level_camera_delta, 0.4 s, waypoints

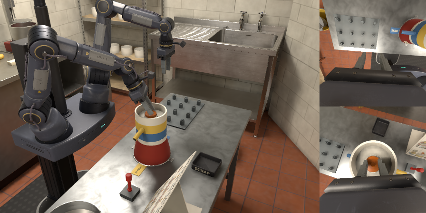R -43 594 1007, 47 88 -5, -9 0 -100, 30. L 29 523 1296, 0 100 0, -46 0 -89, 40. Base. Camera 839, 0 50 87, 100 1 0

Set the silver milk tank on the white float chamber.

R500486500500500501499 L501500500500501500500 B500500500
